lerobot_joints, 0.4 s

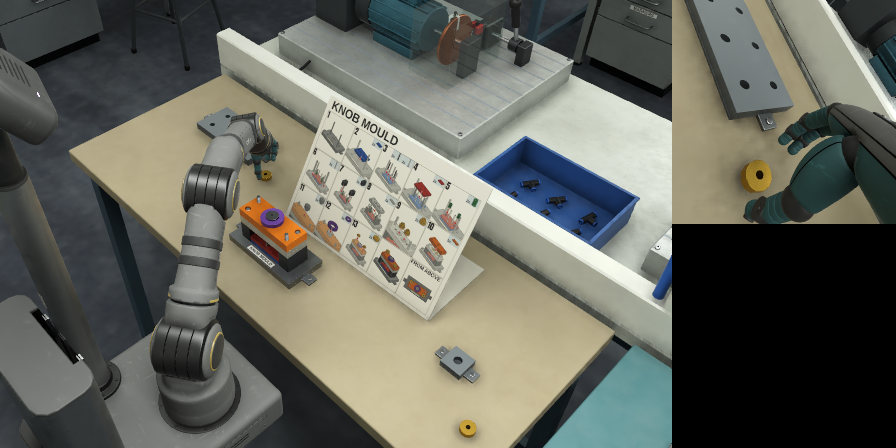R joints -34 42 7 72 -18 30 21, 533 374 43, -1 0 -100, 87 50 -1, 59, tips 13 3 104, 18 75 105, 3 75 105. Torso joints 487. Base. Camera -243 -663 1151, 49 50 -71, 72 -70 0
{"j1.pos": -34.2, "j2.pos": 42.4, "j3.pos": 6.7, "j4.pos": 72.2, "j5.pos": -18.4, "j6.pos": 30.4, "j7.pos": 21.0, "grip.pos": 73, "thumb_x.pos": 12.7, "thumb_y.pos": 3.5, "thumb_z.pos": 104.2, "index_x.pos": 17.6, "index_y.pos": 74.9, "index_z.pos": 105.2, "middle_x.pos": 3.0, "middle_y.pos": 74.7, "middle_z.pos": 105.2, "t1.pos": 487.3, "forward.pos": 0.0, "left.pos": 0.0, "turn_left.pos": 0.0}

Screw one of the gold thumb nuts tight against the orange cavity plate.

{"j1.pos": -34.4, "j2.pos": 42.8, "j3.pos": 6.5, "j4.pos": 73.0, "j5.pos": -18.7, "j6.pos": 28.8, "j7.pos": 21.3, "grip.pos": 72, "thumb_x.pos": 12.7, "thumb_y.pos": 5.5, "thumb_z.pos": 104.2, "index_x.pos": 17.6, "index_y.pos": 73.4, "index_z.pos": 105.2, "middle_x.pos": 3.0, "middle_y.pos": 73.3, "middle_z.pos": 105.2, "t1.pos": 487.3, "forward.pos": 0.0, "left.pos": 0.0, "turn_left.pos": 0.0}
